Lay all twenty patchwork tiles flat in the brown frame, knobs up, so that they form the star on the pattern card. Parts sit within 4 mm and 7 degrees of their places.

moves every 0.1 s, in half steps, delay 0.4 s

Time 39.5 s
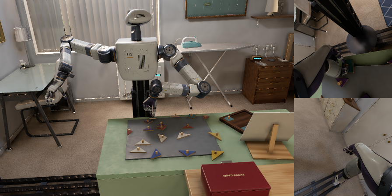C524 R344666616500600500433500426096t515488623i521606624m504606625r487607622l472604602e346592713 L499700620501595468545471416006t515468624i516437625m506457574r491460566l479461560e584663630

Lt500497499i500502499m500500498r500500498l500500498
Lm500500497r500500497
Lt501495499i501505499l501500497
L500488500m500500498
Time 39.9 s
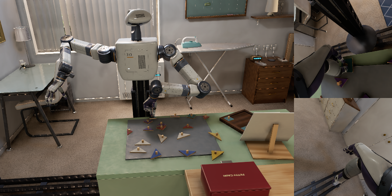C524 R344666616500600500433500426096t515488623i521606624m504606625r487607622l472604602e346592713 L499701620501595468545471416001t515465625i516441626m506456574r490460566l478461560e584663630

L500468500
L514450495500492503500
L540446487504478507500
L573452478507466510500
L597466474507460513500
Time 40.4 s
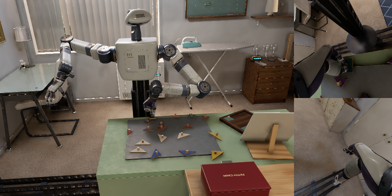C524 R344666616500600500433500426096t515488623i521606624m504606625r487607622l472604602e346592713 L499700620501595468545471416001t515464625i516441626m506456571r490460563l479461557e583662629

L613480474507460513500
L617492475508460512500
L620498475507460510500
L617502478507460510500
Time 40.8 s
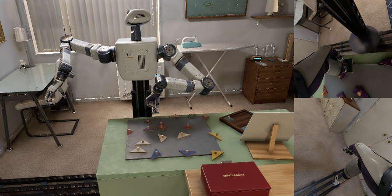C524 R344666616500600500433500426096t515488623i521606624m504606625r487607622l472604602e346592713 L506691618501595470557475422001t515464625i516441626m506456571r490460563l479461557e592655633

L618500479505460509500
L618500482505460509500
L618500482505460509500
L618500485507460507500
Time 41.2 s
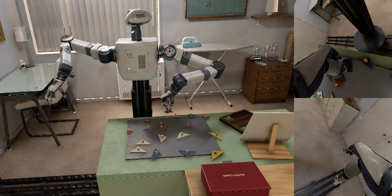C524 R344666616500600500433500426096t515488623i521606624m504606625r487607622l472604602e346592713 L532688613501597476580485443001t515464625i516441626m506456571r490460563l479461557e615623657

L621500488507460507500
L621500491505460506500
L620500494505458506500
L618500496505458506500
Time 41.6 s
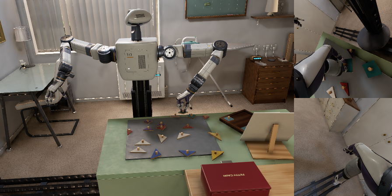C524 R344666616500600500433500426096t515488623i521606624m504606625r487607622l472604602e346592713 L553688610501598480593492464001t515464625i516441626m506456571r490460563l479461557e617601664

L617500499507460507500
L619500501507460504500
L619500503507460504500e502510523
L619500506506460503500e505524528
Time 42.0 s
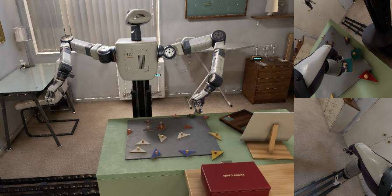C524 R344666616500600500433500426096t515488623i521606624m504606625r487607622l472604602e346592713 L580688608501599485600498495001t515464625i516441626m506456571r490460563l479461557e615586671

L619502509506458503500e506534527
L617502510507460502500e505534520
L617500513507460502500e505536517
L617500513507460502500e504532507
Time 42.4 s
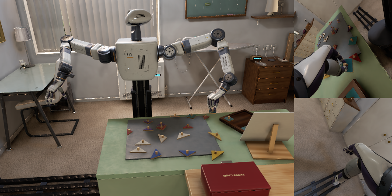C524 R344666616500600500433500426096t515488623i521606624m504606625r487607622l472604602e345591713 L605688608501599490597502523001t515464625i516441626m506456571r490460563l479461557e616588676

L614502516507458502500e506534497
L616504517508458500500e504538493
L604510517507460499500e506538486
L587516517507462499500e502528484
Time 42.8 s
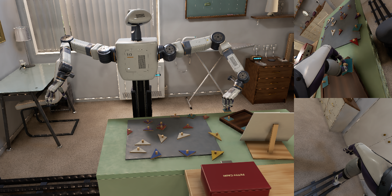C524 R344666616500600500433500426096t515488623i521606624m504606625r487607622l472604602e346592713 L626688610501600494589502546001t515464625i516441626m506456571r490460563l479461557e616593679

L562526513504470499500e503524480
L530536505503484497500e502520482
L508534500e503516486
hold
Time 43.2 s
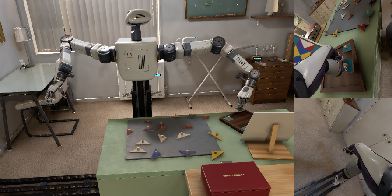C524 R344666616500600500433500426096t515488623i521606624m504606625r487607622l472604602e346592713 L650689615501600499569500572001t515464625i516441626m506456571r490460563l479461557e618602676

L500504500500500500500
L499500501
hold
hold
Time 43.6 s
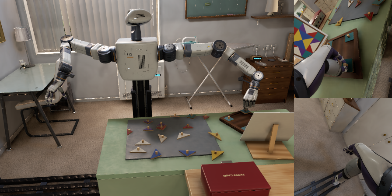C524 R344666616500600500433500426096t515488623i521606624m504606625r487607622l472604602e346592713 L656695616501600502561498579001t515464625i516441626m506456571r490460563l479461557e618605673

hold
L499502499497498500500
L499506499496498501500
L499510499496498501500
L499512499
L500510503
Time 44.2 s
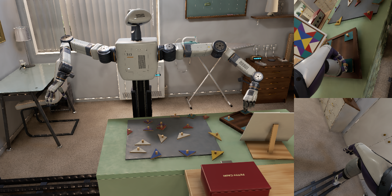C524 R344666616500600500433500426096t515488623i521606624m504606625r487607622l472604602e345592713 L656696616501600501561498579001t515464625i516441626m506456571r490460563l479461557e618606673

L501508507
L503504509
L501502504
L501502501
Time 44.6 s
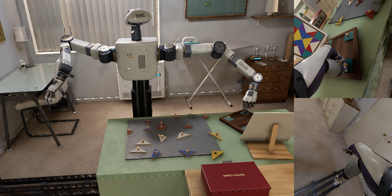C524 R344666616500600500433500426096t515488623i521606624m504606625r487607622l472604602e345592713 L656698616501600499560500580001t515464625i516441626m506456571r490460563l479461557e618607674

hold
hold
hold
Lt500498499i500502499
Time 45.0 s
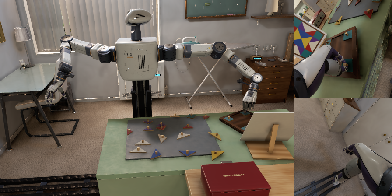C524 R344666616500600500433500426096t515488623i521606624m504606625r487607622l472604602e345592713 L656698617501600499560500580001t515464625i516441626m506456571r490460563l479461557e618608674

Lt500501500i500501500
Lt500502500i500498500
Lt500504500i500496500
Lt500506500i499495500m500500501r500500501l500500501
Lt500504500i499496500m500500502r500500502l500500502
Li499499500
Lt500500499m500500502r500500502
L499492499l500500501
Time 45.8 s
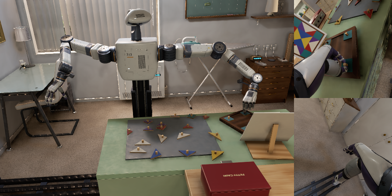C524 R344666616500600500433500426096t515488623i521606624m504606625r487607622l472604602e345592713 L656698617501600499560500580004t515466625i516439626m506456571r490460563l479461557e618608674

L500478500t500499500i500501500
L500462500
L501448501
L500442500t500503500i500497500
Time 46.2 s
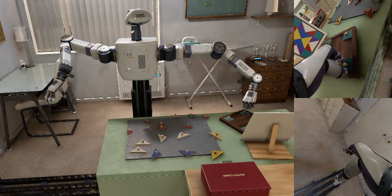C524 R344666616500600500433500426096t515488623i521606624m504606625r487607622l472604602e345592713 L656698617501600499560500580009t515470624i515436626m506456573r490460566l479461559e618608674

L500440500
L500450500
L500462500m500501500
L500480500t500501500
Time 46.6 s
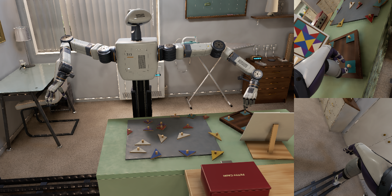C524 R344666616500600500433500426096t515488623i521606624m504606625r487607622l472604602e345592713 L656689617501600499560500580008t515469625i515437626m506456574r490460566l479461559e617606680

hold
hold
L500500500
hold
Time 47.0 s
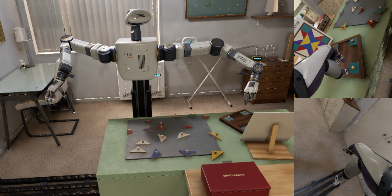C524 R344666616500600500433500426096t515488623i521606624m504606625r487607622l472604602e345592713 L656681617501600499560500580012t515472625i515434626m506456574r490460566l479461559e617604684

hold
L496500496500502500500
L489500486503504500500
L477498470506508500500
L463498455508514500500
L449500441508520500500
L434502430511524500500
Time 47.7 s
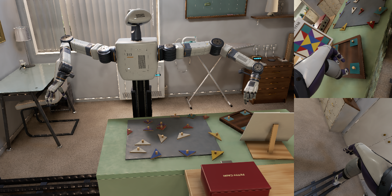C524 R344666616500600500433500426096t515488623i521606624m504606625r487607622l472604602e345592713 L655680616501600500561500579012t515473625i515434626m506457574r490460566l479461559e617604683

L420504421516526499500
L405506414517530498500
L388510410517534495500
L375514412516534493500
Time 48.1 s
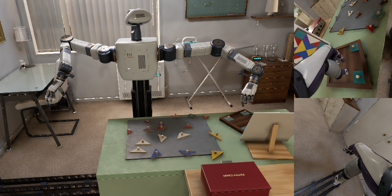C524 R344666616500600500433500426096t515488623i521606624m504606625r487607622l472604602e345592713 L646680605501600506571495571012t515473625i515434626m506457574r490460566l479461559e618605676

Re499500501 L364518414516534493500e490532419
L352520419513534493500e482548420
L345526429509532492500e480556423
L341520433505528490500e472564424
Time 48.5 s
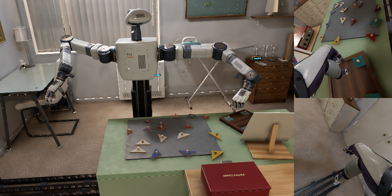C524 R344666616500600500433500426096t515488623i521606624m504606625r487607622l472604602e345592713 L628682590505599516583487555012t515473625i515434626m506457574r490460566l479461559e618607666

L340514442500524492500e467572433
L342514452495518494500e461582441
L350508460490512495500e456588453
L358502466487504498500e450592462
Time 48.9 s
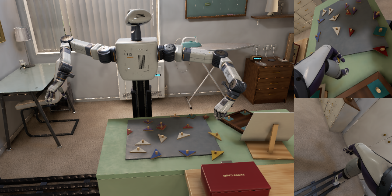C524 R344666616500600500433500426096t515488623i521606624m504606625r487607622l472604602e345592713 L599687575515596522592478533012t515473625i515434626m506457574r490460566l479461559e615616650

L371496474484496501500e447594473
L386490478482486504500e444594487
L404484483481478507500e441594498
L427480487481472509500e440590507
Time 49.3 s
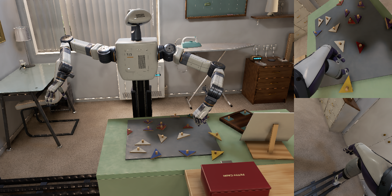C524 R344666616500600500433500426096t515488623i521606624m504606625r487607622l472604602e345592713 L564688564522596515594475524012t515473625i515434626m506457574r490460566l479461559e605636635

L448482491486468511500e442582514
L465482495487462512500e443576521
L480484497490460512500e444568525
L494488500491460511500e448560530
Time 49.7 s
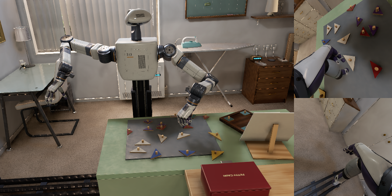C524 R344666616500600500433500426096t515488623i521606624m504606625r487607622l472604602e345592713 L546686560518598506591481536012t515473625i515434626m506457574r490460566l479461559e596651634

L504492504494462511500e452552528
L510496507497464508500e460542527
L513498507498468507500e465534524
L514498506500474506500e473524520
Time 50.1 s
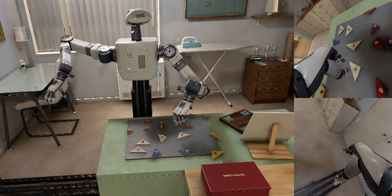C524 R344666616500600500433500426096t515488623i521606624m504606625r487607622l472604602e345592713 L539683559508600501580492560012t515473625i515434626m506457574r490460566l479461559e584666637

L511500506498482504500e480518516
L508500503500490503500e488510508
hold
L500500500500498500500
